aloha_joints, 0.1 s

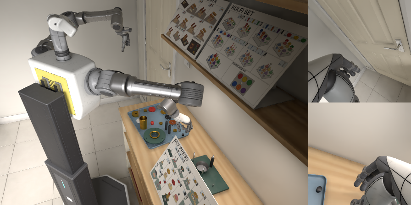R joints 41 89 -77 118 -144 74 -53, 410 -519 134, 0 -1 -100, 41 -91 1, 26, tips 15 29 134, 26 72 136, 7 72 136, -10 43 71. L joints 97 47 -71 92 -112 93 -97, 661 82 488, 0 0 -100, -94 -35 0, 104, tips 9 10 133, 25 -112 135, 6 -113 135, -11 -113 131. Torso joints 925. Base. Camera -555 -843 1083, 70 39 -59, 49 -87 1
[1.695, 0.822, -1.236, 1.599, -1.960, 1.626, -1.693, 1.00, 0.009, 0.010, 0.133, 0.025, -0.112, 0.135, 0.006, -0.113, 0.135, -0.011, -0.113, 0.131, 0.711, 1.548, -1.345, 2.055, -2.518, 1.288, -0.927, 0.25, 0.015, 0.029, 0.134, 0.026, 0.072, 0.136, 0.007, 0.072, 0.136, -0.010, 0.043, 0.071, 0.925, 0.000, 0.000, 0.000]

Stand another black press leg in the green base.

[1.696, 0.822, -1.236, 1.600, -1.960, 1.627, -1.692, 1.00, 0.009, 0.010, 0.133, 0.025, -0.112, 0.135, 0.006, -0.113, 0.135, -0.011, -0.113, 0.131, 0.747, 1.409, -1.321, 2.050, -2.498, 1.437, -0.889, 0.25, 0.015, 0.029, 0.134, 0.026, 0.072, 0.136, 0.007, 0.072, 0.136, -0.010, 0.043, 0.071, 0.925, 0.000, 0.000, 0.000]
